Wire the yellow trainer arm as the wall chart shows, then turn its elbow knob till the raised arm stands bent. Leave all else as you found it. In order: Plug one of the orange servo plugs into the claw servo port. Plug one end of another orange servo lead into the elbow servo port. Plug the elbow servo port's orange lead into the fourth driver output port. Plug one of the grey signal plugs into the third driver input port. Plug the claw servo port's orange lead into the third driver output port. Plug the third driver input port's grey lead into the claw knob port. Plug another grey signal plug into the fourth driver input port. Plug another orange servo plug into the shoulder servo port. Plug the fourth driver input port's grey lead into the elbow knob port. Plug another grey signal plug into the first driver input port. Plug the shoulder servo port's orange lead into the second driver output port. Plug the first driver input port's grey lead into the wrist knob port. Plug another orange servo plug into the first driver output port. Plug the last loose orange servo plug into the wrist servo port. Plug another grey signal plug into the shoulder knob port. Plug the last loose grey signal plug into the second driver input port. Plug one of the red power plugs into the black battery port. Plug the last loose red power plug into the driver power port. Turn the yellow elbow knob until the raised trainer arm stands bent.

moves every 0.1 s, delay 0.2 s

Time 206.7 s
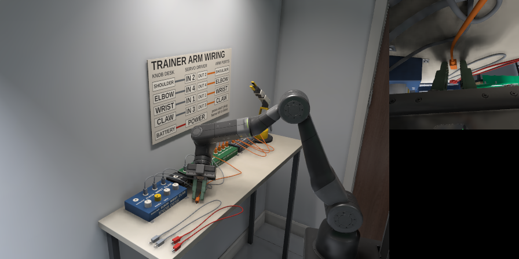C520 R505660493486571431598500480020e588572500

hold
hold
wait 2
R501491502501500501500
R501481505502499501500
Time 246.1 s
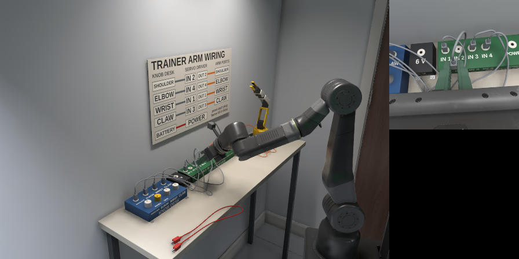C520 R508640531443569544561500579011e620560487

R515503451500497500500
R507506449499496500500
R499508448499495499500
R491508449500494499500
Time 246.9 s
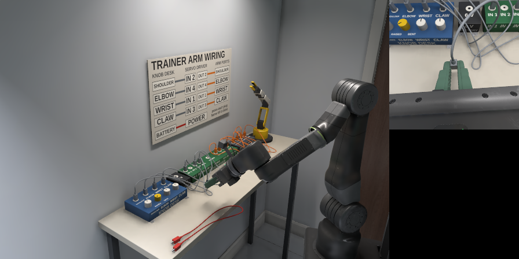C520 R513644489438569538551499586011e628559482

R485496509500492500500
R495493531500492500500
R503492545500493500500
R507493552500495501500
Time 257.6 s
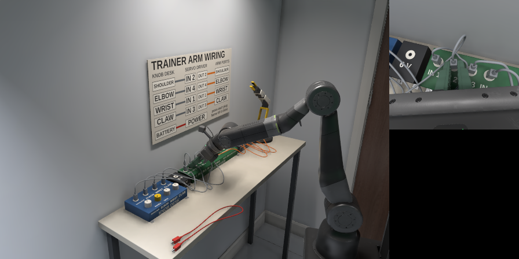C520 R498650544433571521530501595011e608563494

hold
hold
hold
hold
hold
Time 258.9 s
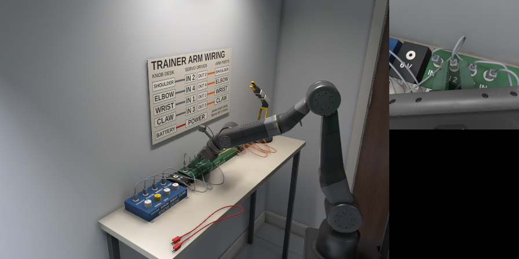C520 R498650545432571521530501595017e608563494

R500499500
hold
R501498500
R505494498
R510489496499501500500
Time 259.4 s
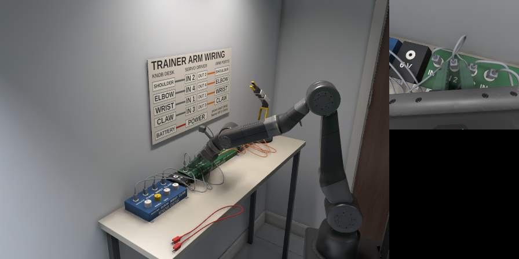C520 R498650544432571521530501595017e608563494

R515483491497503499500
R517477487494505499500
R516476482491508498500
R513478480488511497500
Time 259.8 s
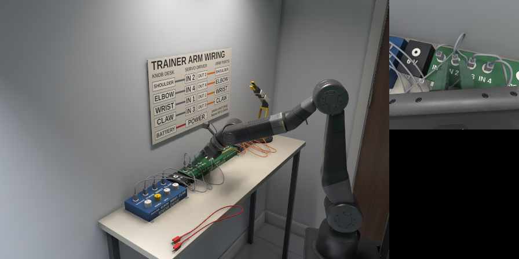C520 R502644542434572521533504594017e613562492

R510480479486512497500
R508481477486512497500
R506487475486512497500
R502493473486512497500
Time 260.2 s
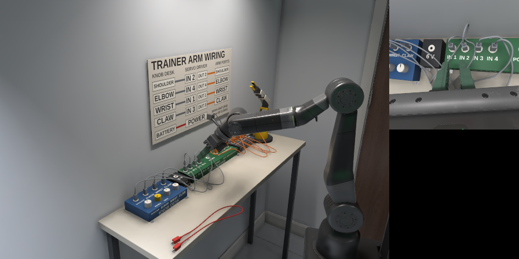C520 R507635533440578517549519585017e623560488

R499499471486512496500
R497501469486512497500
R497503469485512497500
R496503469485512497500
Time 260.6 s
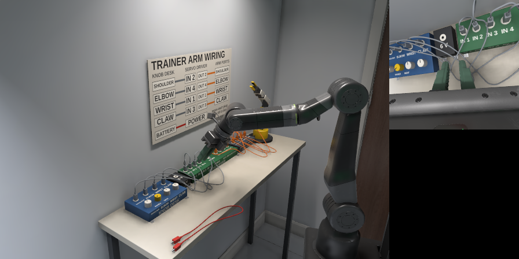C520 R508633521446584511565532569017e625560487

R496503469486512497500
R497502468486512497500
R497502469486512497500
R497502469486512497500
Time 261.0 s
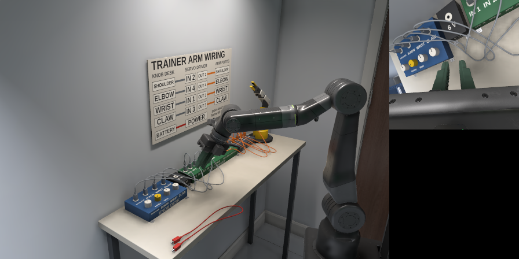C520 R506634507452587502577542548017e622560486

R497503469486512497500
R496502469486512497500
R497502469485512497500
R497502469485512497500
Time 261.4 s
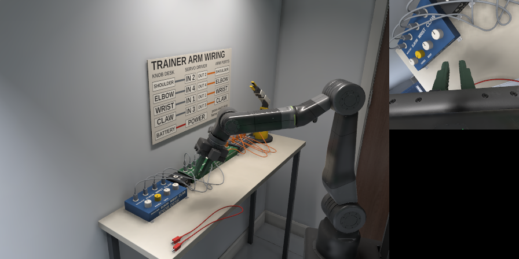C520 R505635493455589493586545523017e620560485

R497502469486512497500
R497503468486512497500
R497503469486512498500
R496502469486512498500
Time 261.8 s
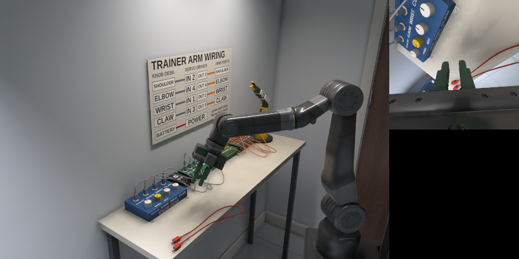C520 R503637480457588482590543496017e618561483

R497502469486512497500
R497502469486512497500
R497502470485512497500
R496502470485513497500
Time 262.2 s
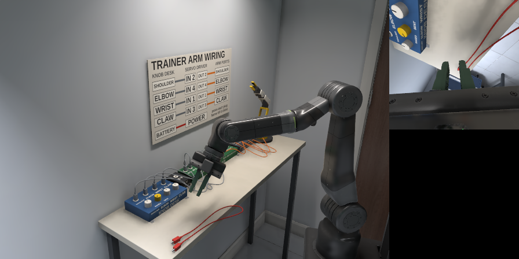C520 R501638467457586473589537474017e616561482

R496505472486513497500
R495509474486512497500
R492515479486512497500
R490520482486512498500
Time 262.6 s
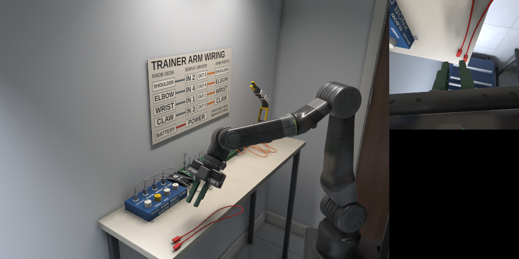C520 R500639454454581463583524450017e615561480

R490522485486512498500
R491521488488511498500
R494516492491508498500
R497509494494505499500
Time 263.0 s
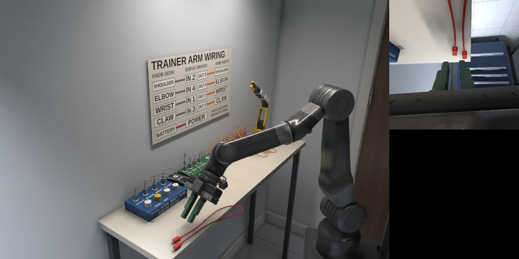C520 R495649445449574455572507430017e609563478

R499503497
R500501499499500500500
hold
hold
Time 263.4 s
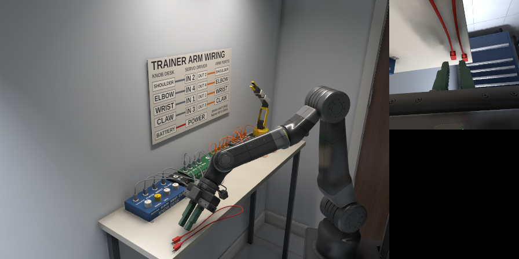C520 R493653443448571453567500426017e605564477

R498503499
R494507496
R491512493500499500500
R490514492
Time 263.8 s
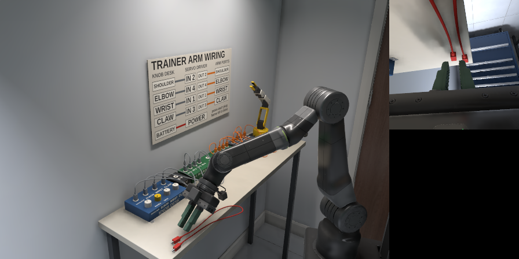C520 R492654442448571453567500426017e604564477

R492512493500499500500
R495507495
hold
hold
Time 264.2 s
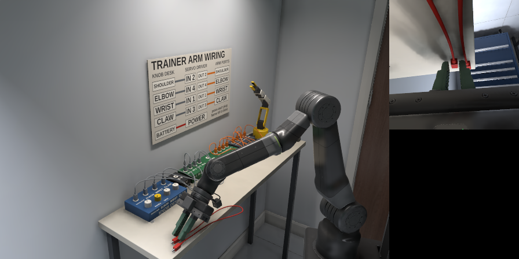C520 R488660439449571452568500427017e598567474

R501499501500500500483
hold
hold
hold
hold
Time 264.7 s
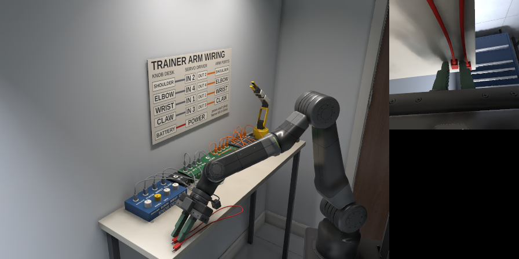C520 R488660439449571452568500427017e597567474

hold
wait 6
R500494502
R499487505502498501500
R497483511506495501500
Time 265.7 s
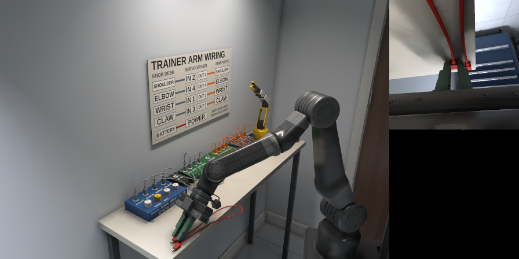C520 R488660439449571452568500427011e597567474

R494483517510492501500
R492484522513490500500
R491486525515490500500
R493487526515489501500
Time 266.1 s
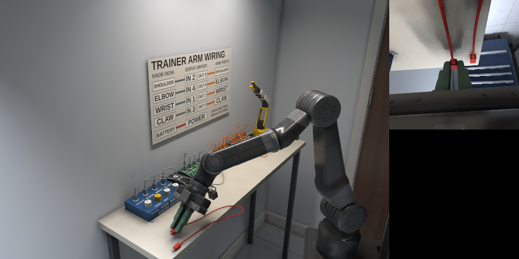C520 R486655442451574454572505431011e598567475

R497486525515489501500
R501485525515489501500
R504484524515489501500
R505483524515489501500
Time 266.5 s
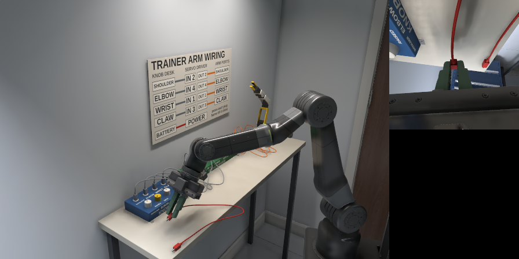C520 R483648454457583465583521448011e596567477

R505482525515489501500
R506483525515489501500
R506483525515489501500
R506484525515489500500
